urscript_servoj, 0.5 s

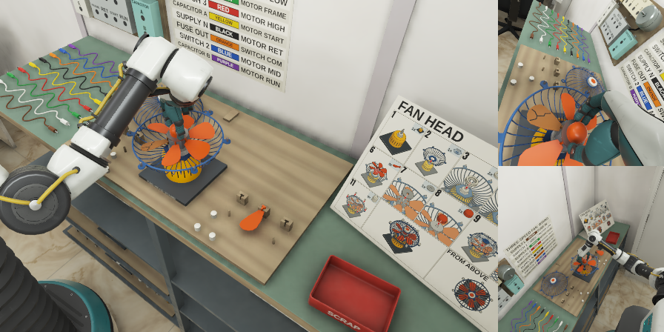R joints 29 40 87 69 -95 -50, 499 -385 163, 0 0 -100, 56 83 0, 36, tips 14 22 125, 24 73 125, 6 73 125, -9 40 58, -22 40 52. Torso joints 450. Base. Camera 18 -861 731, 60 35 -72, 52 -85 1
servoj([0.5097, 0.6909, 1.5174, 1.2079, -1.6529, -0.8694])
rq_move(158)
set_thumb([0.014, 0.022, 0.125])
set_index([0.024, 0.073, 0.125])
set_middle([0.006, 0.073, 0.125])
set_ring([-0.009, 0.040, 0.058])
set_little([-0.022, 0.040, 0.052])
set_torso([0.450])
set_base([0.000, 0.000, 0.0000])

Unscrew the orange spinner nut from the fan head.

servoj([0.2736, 0.5870, 1.8692, 0.5264, -1.4583, 0.1917])
rq_move(154)
set_thumb([0.015, 0.021, 0.125])
set_index([0.024, 0.074, 0.125])
set_ring([-0.010, 0.041, 0.064])
set_little([-0.021, 0.039, 0.058])
set_base([0.000, 0.000, 0.0001])
